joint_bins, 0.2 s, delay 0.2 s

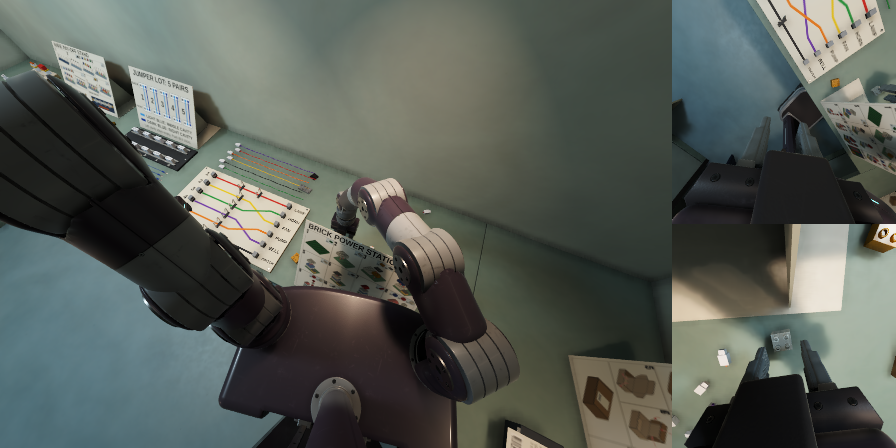R joints -33 73 18 58 7 36 -145, 439 76 62, -11 1 -99, 14 99 0, 46. L joints 61 -1 11 127 0 43 -31, 193 425 400, 0 0 -100, 50 -87 0, 38. Torso joints 848. Base. Head 12 60. Camera 7 17 927, 49 10 -87, 21 -98 0

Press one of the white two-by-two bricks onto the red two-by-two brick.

128 128 128 128 128 128 128 126 128 128 128 128 128 128 128 104 128 128 128 128 128 128
